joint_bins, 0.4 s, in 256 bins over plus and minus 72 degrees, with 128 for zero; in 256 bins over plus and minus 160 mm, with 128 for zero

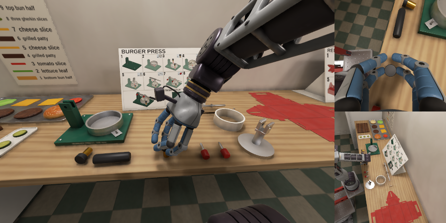R joints 10 -23 137 33 74 -20, 548 91 53, 2 53 -85, 100 -3 0, 8, tips 19 -13 144, 18 11 143, -18 19 147, -18 -19 147. Torso joints 176. Base. Head -21 31. Camera 332 158 291, 80 -31 -51, -36 -93 0

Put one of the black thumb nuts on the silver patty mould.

128 126 121 127 136 133 0 128 127 129 128 130 129 128 129 128 128 127 128 128 128 128 128 128 128
